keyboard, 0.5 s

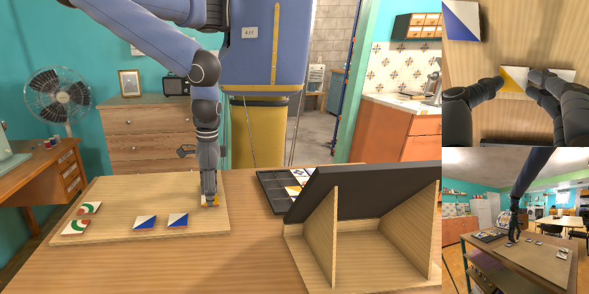R -40 404 602, 0 100 -1, -9 1 100, 37, tips 0 -30 176, 15 30 178, -15 29 178. Camera 1296, -1 39 92, 100 2 0

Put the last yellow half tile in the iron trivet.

> x24 thumb 0 19 -5 index 0 -16 -3 middle 0 -16 -3
